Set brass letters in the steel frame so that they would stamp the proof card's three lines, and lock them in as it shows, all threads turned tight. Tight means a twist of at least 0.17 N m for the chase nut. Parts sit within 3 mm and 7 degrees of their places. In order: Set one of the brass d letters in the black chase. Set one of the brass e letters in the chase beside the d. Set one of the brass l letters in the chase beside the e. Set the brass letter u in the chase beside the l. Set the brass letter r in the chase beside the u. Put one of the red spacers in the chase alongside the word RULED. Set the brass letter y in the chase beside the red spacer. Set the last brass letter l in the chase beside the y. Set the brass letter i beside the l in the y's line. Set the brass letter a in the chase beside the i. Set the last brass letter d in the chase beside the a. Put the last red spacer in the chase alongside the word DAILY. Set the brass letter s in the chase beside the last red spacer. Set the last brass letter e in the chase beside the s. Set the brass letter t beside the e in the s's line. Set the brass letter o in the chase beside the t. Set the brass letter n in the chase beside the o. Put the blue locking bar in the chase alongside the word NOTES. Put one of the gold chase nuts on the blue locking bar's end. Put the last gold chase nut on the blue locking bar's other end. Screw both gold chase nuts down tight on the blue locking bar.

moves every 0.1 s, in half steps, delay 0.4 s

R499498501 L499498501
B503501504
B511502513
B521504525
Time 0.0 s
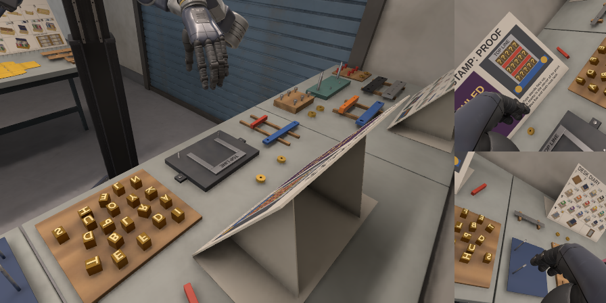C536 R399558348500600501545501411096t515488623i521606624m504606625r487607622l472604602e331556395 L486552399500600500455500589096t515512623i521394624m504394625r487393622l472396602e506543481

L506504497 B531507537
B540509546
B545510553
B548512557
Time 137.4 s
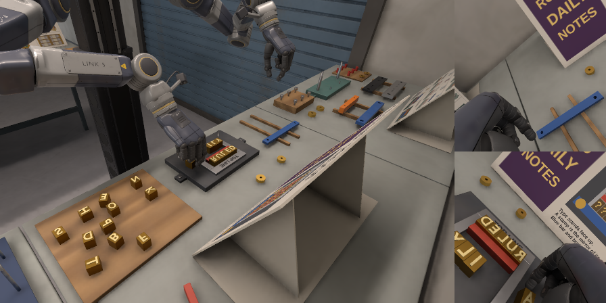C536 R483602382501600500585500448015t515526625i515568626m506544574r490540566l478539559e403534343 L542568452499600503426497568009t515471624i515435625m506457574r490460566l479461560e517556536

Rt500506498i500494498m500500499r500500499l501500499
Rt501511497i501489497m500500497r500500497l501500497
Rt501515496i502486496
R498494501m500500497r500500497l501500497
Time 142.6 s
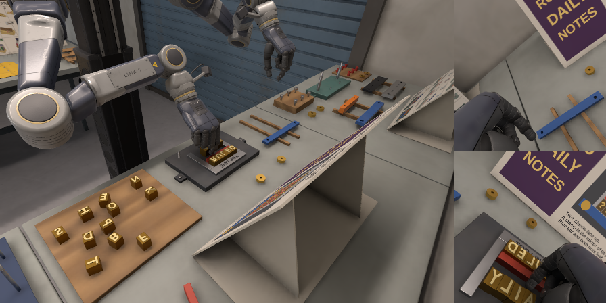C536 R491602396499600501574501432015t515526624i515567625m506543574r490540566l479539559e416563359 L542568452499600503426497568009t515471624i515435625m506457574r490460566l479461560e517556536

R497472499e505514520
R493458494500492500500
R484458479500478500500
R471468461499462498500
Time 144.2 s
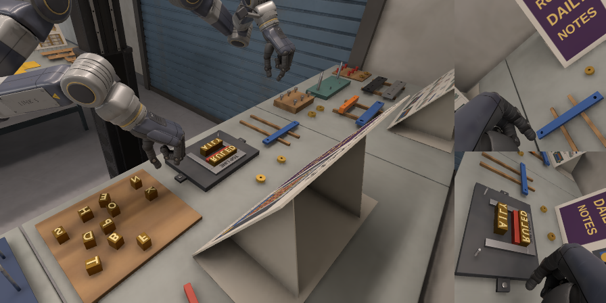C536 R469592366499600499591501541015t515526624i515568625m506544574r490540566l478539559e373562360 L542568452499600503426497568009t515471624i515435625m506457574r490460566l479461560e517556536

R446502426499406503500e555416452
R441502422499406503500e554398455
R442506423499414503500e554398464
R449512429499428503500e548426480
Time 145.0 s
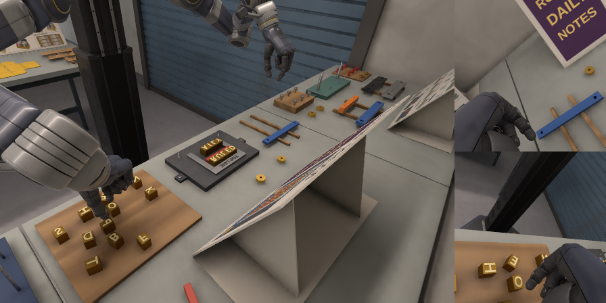C536 R447593333501600500479500598015t515526624i515568625m506544574r490540566l478539559e390533343 L542568452499600503426497568009t515471624i515435625m506457574r490460566l479461560e517556536

R498502501498498501500
hold
hold
R499510503
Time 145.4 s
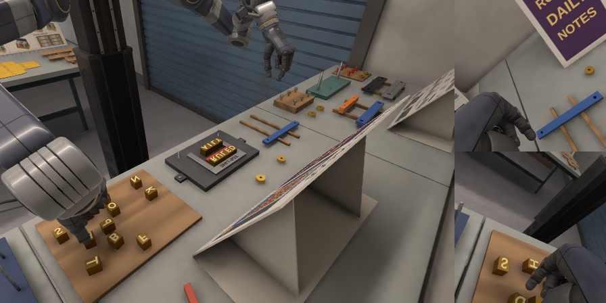C536 R441598325500600500450500587015t515526624i515568625m506544574r490540566l478539559e396529342 L542568452499600503426497568009t515471624i515435625m506457574r490460566l479461560e517556536

R497522504500498500500
R497526504
R499520503
R499510503
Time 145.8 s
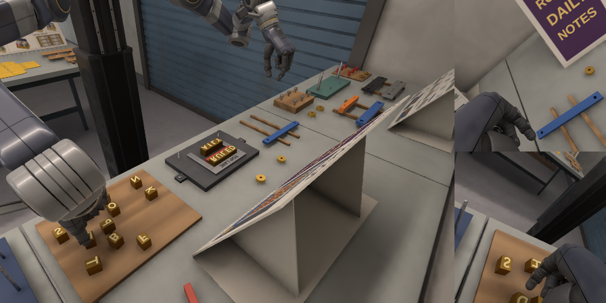C536 R441598324500600500450500586015t515526624i515568625m506544574r490540566l478539559e396529342 L542568452499600503426497568009t515471624i515435625m506457574r490460566l479461560e517556536

hold
hold
Rt500504500i500496500
Ri501495500
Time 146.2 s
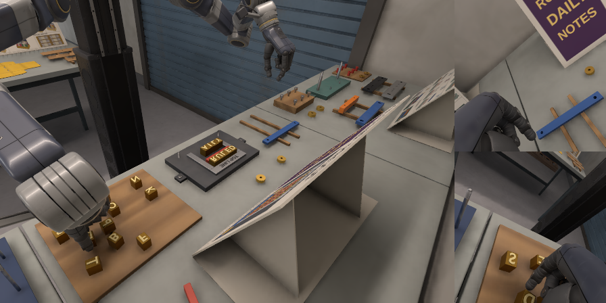C536 R440603325500600500449500586015t515526624i515568625m506544574r490540566l478539559e396532342 L542568452499600503426497568009t515471624i515435625m506457574r490460566l479461560e517556536

Rt500504500
Rt500501500i500499500
Rt500505499i500494499m500500499r500500499l500500499
Rt500511497i501489496m500500497r500500497l501500497
R498496501t501513496i502486495
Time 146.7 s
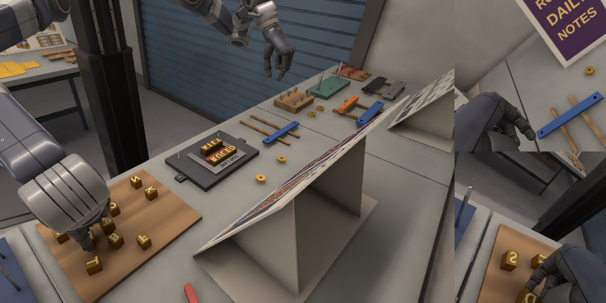C536 R440603325500600500449500586011t515528624i515565625m506544574r490540566l478539559e397532342 L542568452499600503426497568009t515471624i515435625m506457574r490460566l479461560e517556536

R498478501t501513496i502488496m500500497r500500497l501501497
R500458504500502500500t501514496i502487496m500500497r500500497l501501497
R507454514500514500500m500500497e489476496
R515460528500530500500m500500497r500500497l500500498
R527468545500548500500
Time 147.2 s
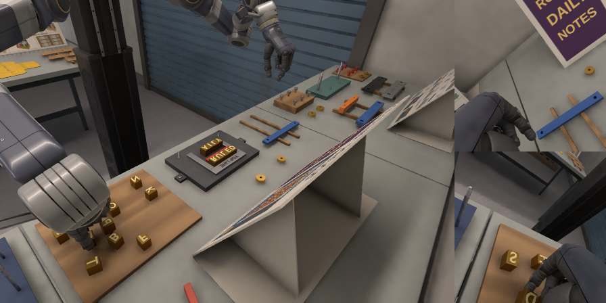C536 R440603325500600500449500586008t515530624i515562625m506544572r490540564l479539557e396532342 L542568452499600503426497568009t515471624i515435625m506457574r490460566l479461560e517556536

R541478558499562498500m500500497r500501497l500500498
R546488569499576498500e458524509
R549494576502586499500m500500497r500501498l500501498e445526515
R549496576501592497500e438524518
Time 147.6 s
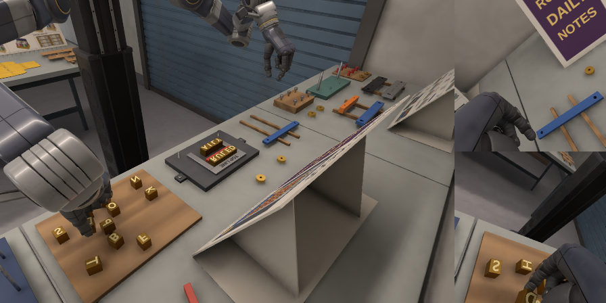C536 R442595328500600500459500591008t515530624i515562625m507544568r490540560l479540554e393528342 L542568452499600503426497568009t515471624i515435625m506457574r490460566l479461560e517556536

R547498573501592497500e435524522
R546498569501592497500t502514496m500501498r500501499l500501499e440522523
R545498567501592497500e448512522
R541498560501584497500e460496514
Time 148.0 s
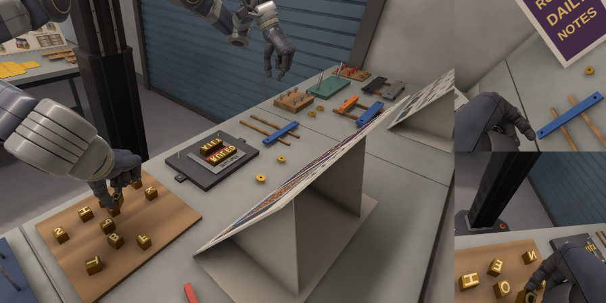C536 R452592341499600499512501599008t515530624i515562625m507544565r490541558l479540552e384533344 L542568452499600503426497568009t515471624i515435625m506457574r490460566l479461560e517556536

R537498556501574497500r499502499e480484505
R533498551499568498500
R530498550499564498500e507498497
R531500552501560497500e520548504
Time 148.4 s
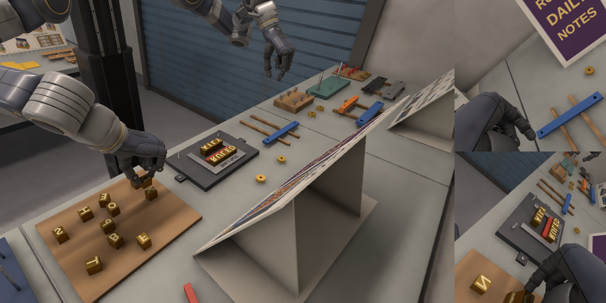C536 R462592356498600499572502569008t515530624i515562625m507545563r490542556l478541551e371536348 L542568452499600503426497568009t515471624i515435625m506457574r490460566l479461560e517556536

R534498553501562497500e538594515
R537498556500568500500e568602517
R543498559500574500500e603586512
R548498564499576498500e637572513
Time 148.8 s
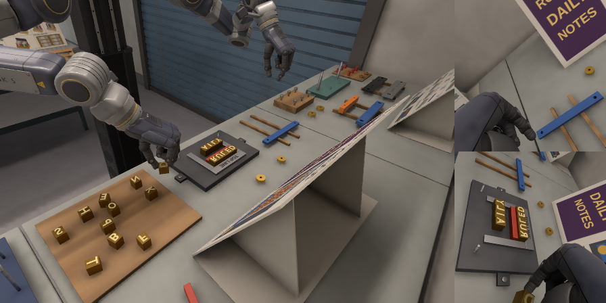C536 R470592367498600500597502524008t515530624i515562625m507545562r490543556l478542550e369533348 L542568452499600503426497568009t515471624i515435625m506457574r490460566l479461560e517556536

R548502570497574499500e660562525
R539510559498560501500e637546533
R524516542498540501500e590530533
R510514522500522500500e544514519
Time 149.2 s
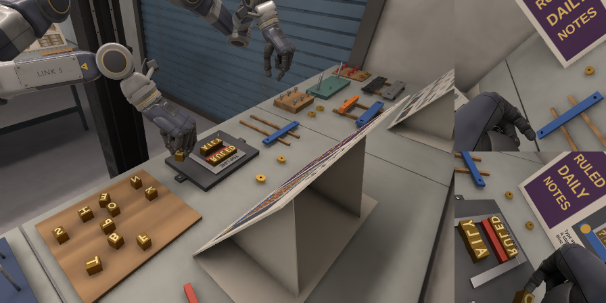C536 R478592379499600501597501474008t515530624i515562625m507545562r490543556l478542550e383552351 L542568452499600503426497568009t515471624i515435625m506457574r490460566l479461560e517556536

Re516504506
hold
hold
hold
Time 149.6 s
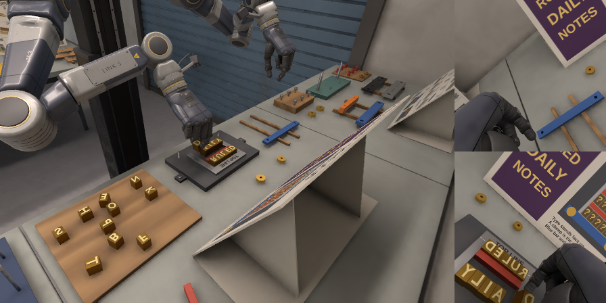C536 R487594391500600500576500435008t515530624i515562625m507545562r490543556l478542550e409563357 L542568452498600503426497568009t515471624i515435625m506457574r490460566l479461560e517556536

hold
R500510500498494501500
R502522499498492501500
R500524500500494500500
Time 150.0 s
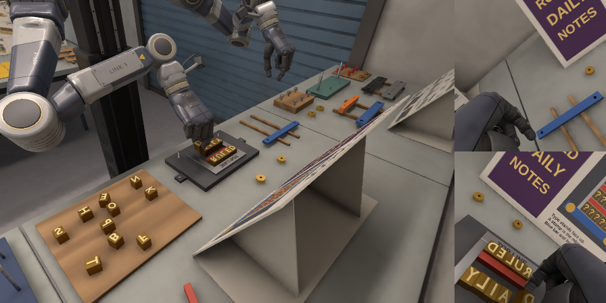C536 R487594392500600501574500433008t515530624i515562625m507545562r490543556l478542550e411564358 L542568452499600503426497568009t515471624i515435625m506457574r490460566l479461560e517556536

R498518501
R499510503
R503504505
R503504505
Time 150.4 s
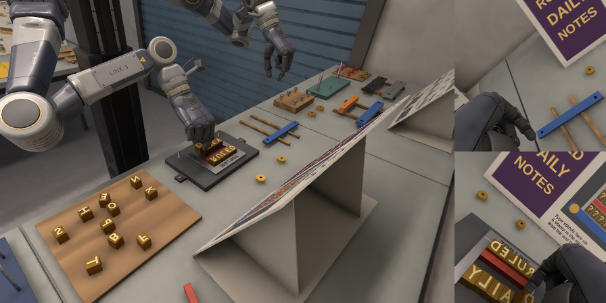C536 R488597392499600500576500435008t515530624i515562625m507545562r490543556l478542550e410564358 L542568452499600503426497568009t515471624i515435625m506457574r490460566l479461560e517556536

R499510503
R498512501
R497510499
hold
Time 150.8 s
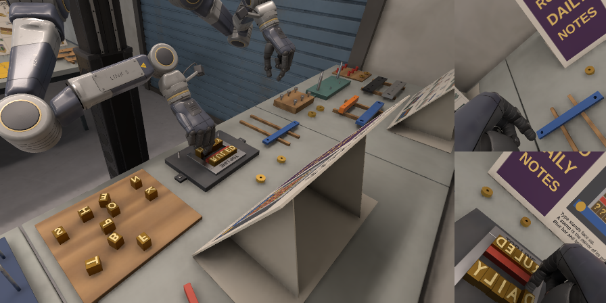C536 R488600392499600500577500436008t515530624i515562625m507545562r490543556l478542550e410565358 L542568452499600503426497568009t515471624i515435625m506457574r490460566l479461560e517556536

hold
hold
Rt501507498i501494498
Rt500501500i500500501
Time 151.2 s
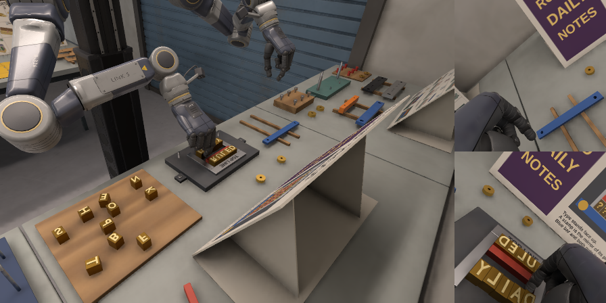C536 R488602393500600500577500436008t515530624i515561625m507545562r490543556l478542550e409565359 L542568452499600503426497568009t515471624i515435625m506457574r490460566l479461560e517556536

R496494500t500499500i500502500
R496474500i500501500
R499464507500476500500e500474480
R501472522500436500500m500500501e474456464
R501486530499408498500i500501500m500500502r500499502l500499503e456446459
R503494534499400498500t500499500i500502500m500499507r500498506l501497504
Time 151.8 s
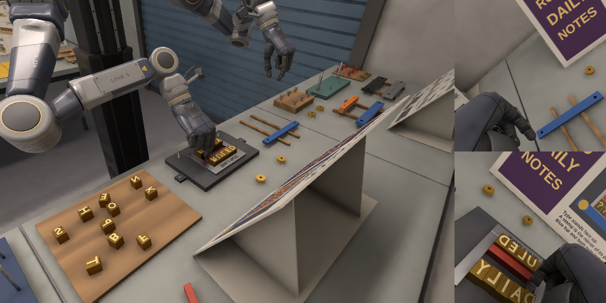C536 R488601392500600500577500436011t515529624i515563626m507545562r490543556l478542550e409565359 L542568452498600503426497568009t515471624i515435625m506457574r490460566l479461560e517556536

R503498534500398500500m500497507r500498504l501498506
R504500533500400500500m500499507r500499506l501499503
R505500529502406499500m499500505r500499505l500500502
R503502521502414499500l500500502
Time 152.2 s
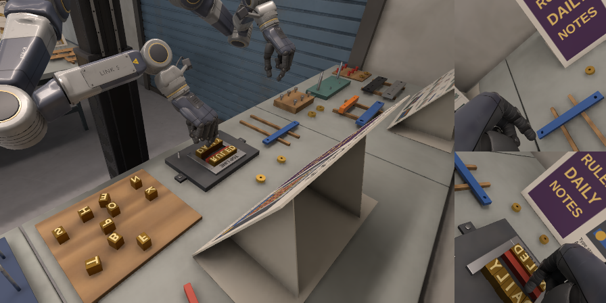C536 R489596396499600499596500472011t515529624i515564625m507545563r490543556l478541551e405557352 L542568452499600503426497568009t515471624i515435625m506457574r490460566l479461560e517556536

R501506513503422496500m500500502
R502518508504448498500m500501502r500500501l501500502
R500528504502480499500
R496526502l500500502
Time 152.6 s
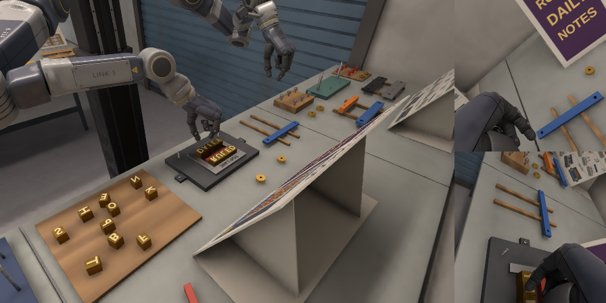C536 R490596403499600499590502544011t515528624i515566625m507543572r490541563l479539556e405543345 L542568452499600503426497568009t515471624i515435625m506457574r490460566l479461560e517556536

R497518499l500500501
R506510493
R514502487
R517498483
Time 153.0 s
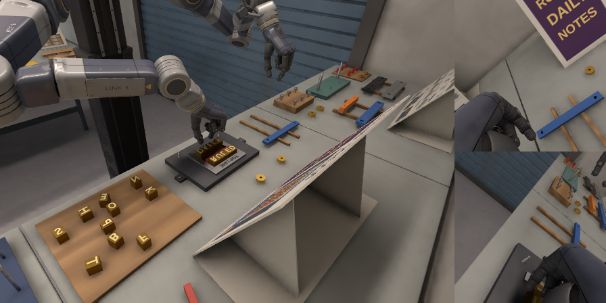C536 R491600405500600500567500575012t515528624i516566625m506544574r490540566l479539558e408542346 L542568452499600503426497568009t515471624i515435625m506457574r490460566l479461560e517556536

R517498483
R512500488i499500500
R506500493
R503498496t499500501
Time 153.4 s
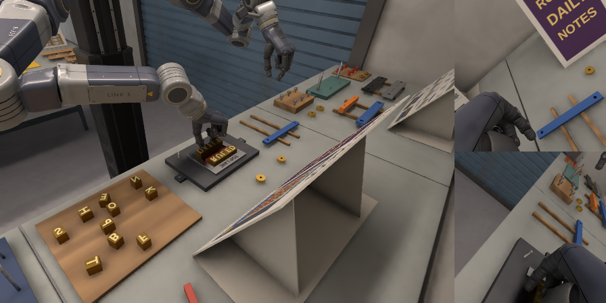C536 R492602404500600500567500574012t516528624i516566625m506544574r490540566l478539559e409544346 L542568452499600503426497568009t515471624i515435625m506457574r490460566l479461560e517556536

R499498498
R490498507e499492498
R482500517
R477500522
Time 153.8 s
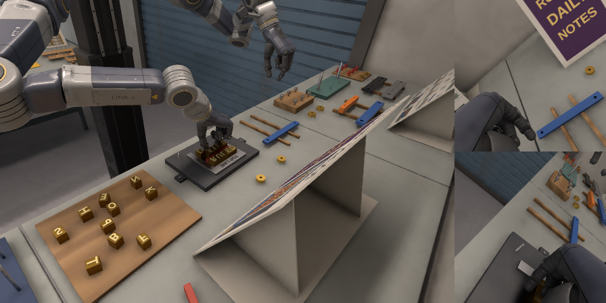C536 R495603401500600500567500574012t516528624i515566625m506544574r490540566l478539559e410544347 L542568452499600503426497568009t515471624i515435625m506457574r490460566l479461560e517556536

R476498520
R478498504
R476500487
R475500479
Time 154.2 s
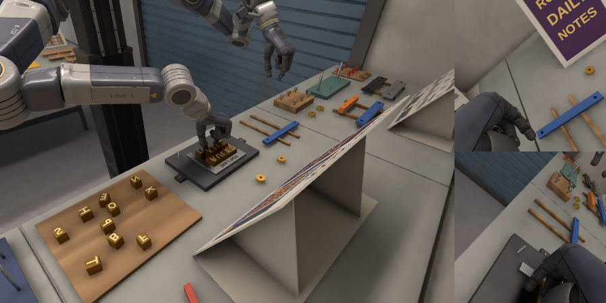C536 R494602403500600500567500574012t515528625i515566625m506544574r490540566l478539559e410543346 L542568452498600503426497568009t515471624i515435625m506457574r490460566l479461560e517556536

R477500475
R492498477
R507498481e504494498
R517500483
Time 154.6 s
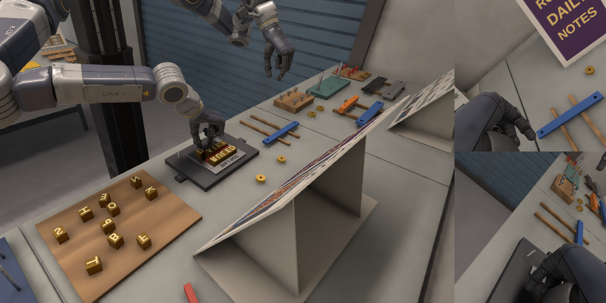C536 R489602404500600500567500574012t515528625i515566625m506544574r490540566l478539559e406543346 L542568452498600503426497568009t515471624i515435625m506457574r490460566l479461560e517556536

R517500485t500500499
R512500488
R506498493
R501498497
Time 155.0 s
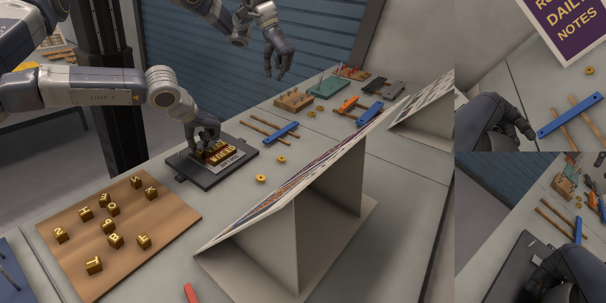C536 R488602399500600500567500574012t515528625i515566625m506544574r490540566l478539559e402543345 L542568452499600503426497568009t515471624i515435625m506457574r490460566l479461560e517556536

hold
hold
R496484502
R494468505
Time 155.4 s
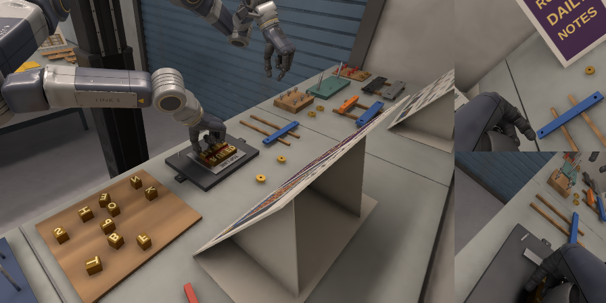C536 R491602396500600500567500574012t515528624i515566625m506544574r490540566l478539559e404543346 L542568452499600503426497568009t515471624i515435625m506457574r490460566l479461560e517556536

R494454505
R496448502e505470491
R501456497
R503468496
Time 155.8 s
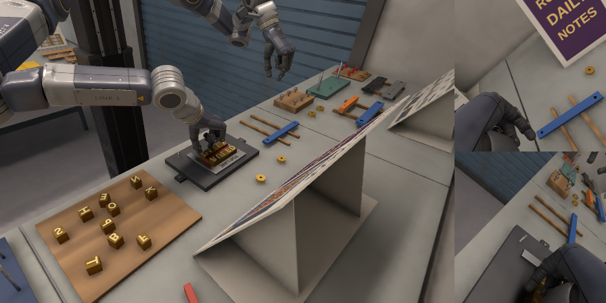C536 R491600396500600500567500574012t515528624i515566625m506544574r490540566l478539559e404543345 L542568452499600503426497568009t515471624i515435625m506457574r490460566l479461560e517556536

R501484497
R499494498
hold
hold
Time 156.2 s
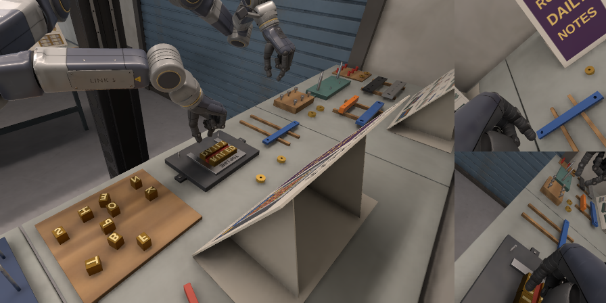C536 R491591396501600500567500574012t515528624i515566625m506544574r490540566l478539559e404537344 L542568452499600503426497568009t515471624i515435625m506457574r490460566l479461560e517556536

B501499500
B506492500
B514480499
B523469499
B528463498
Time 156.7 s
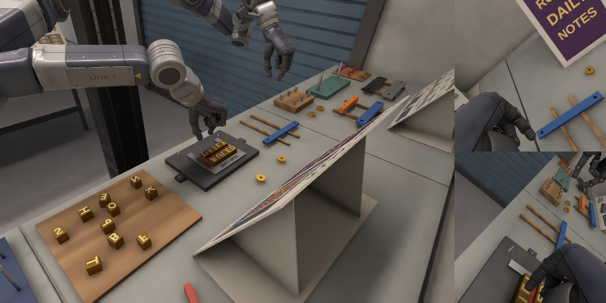C536 R491589396500600500567500574012t515528624i515566625m506544574r490540566l478539559e404536344 L542568452499600503426497568009t515471624i515435625m506457574r490460566l479461560e517556536

B527464498
B520472499
B510485500
hold
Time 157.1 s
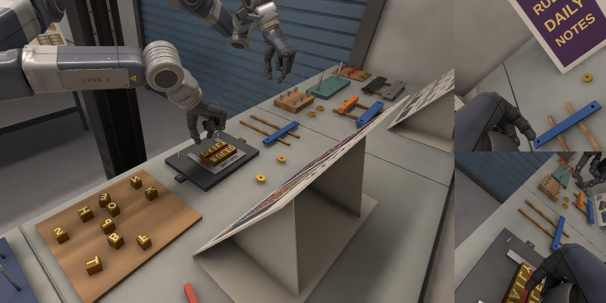C536 R490589388500600499567500574012t515528624i515566625m506544574r490540566l478539559e403537334 L541568444498600502426498568009t515471624i515436625m506457574r490460566l479461560e517556526

hold
hold
hold
hold
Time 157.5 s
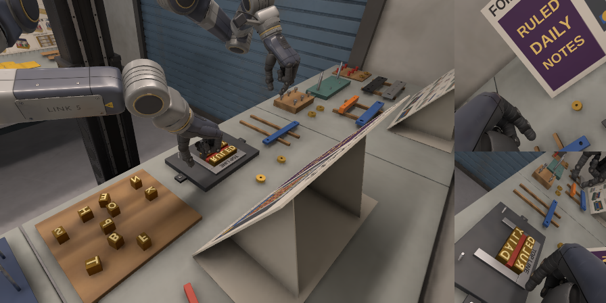C536 R488590369500600501567499574012t515528624i515566625m506544574r490540566l478539559e401536319 L539568425499600504427497568009t515471624i515435625m506457574r490460566l479461560e515556511

hold
hold
hold
hold
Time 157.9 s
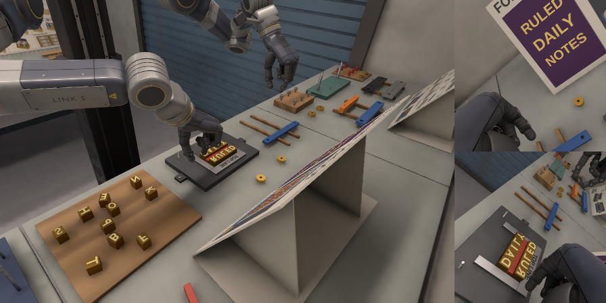C536 R488589372500600500567500574012t515528624i515566625m506544574r490540566l478539559e401537320 L540568429498600502427497568009t515471624i515435625m506457574r490460566l479461560e515556512

R491500480500502500500t500499500i500501500 L511498519496500497500
R480500454500504500500 L523498535496498495500
R468498427500508500500 L527498543496498497500
R460498406500512500500e432500501 L522496536
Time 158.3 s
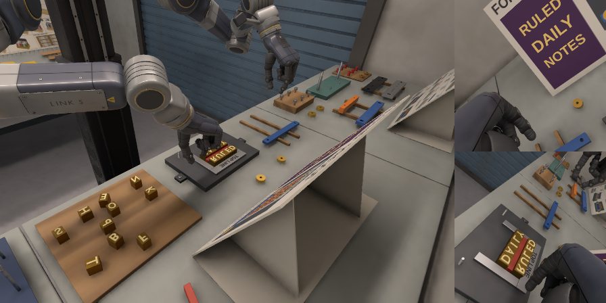C536 R488589371500600500567500574012t515528624i515566625m506544574r490540566l478539559e401537320 L539568427499600503427497568009t515471624i515436625m506457574r490460566l479461560e515556512

R455500391500518500500e429496505 L512496521
R453500383500520500500e431496508 L503498507
R452500381500520500500
R451500384499520503500
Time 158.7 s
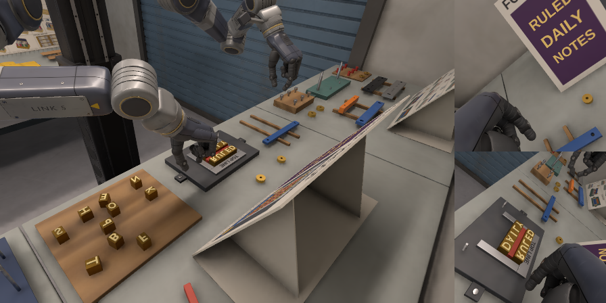C536 R484589362500600500570500572014t515527624i515567625m506544574r490540566l478539559e394538320 L544568434500600500426500567009t515471624i515436625m506457574r490460566l479461560e509558516

R455500391499518503500e467500509
R462500401500516500500e476492505
R471500412500512500500
R483498422498510501500
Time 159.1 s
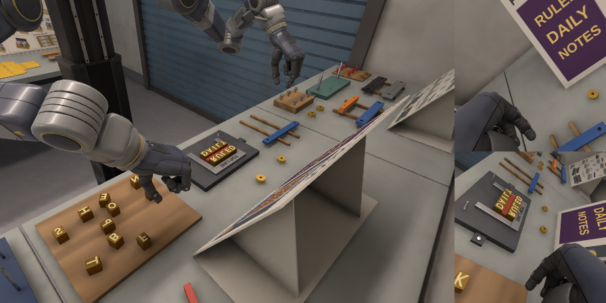C536 R475589337501600500579499561014t515527624i515567625m506544574r490540566l478539559e378537321 L546568436500600500426500567009t515471624i515436625m506457574r490460566l479461560e507558517

R498498430498508501500
R511500439498506501500
R526500452500504500500
R540500463e553488486
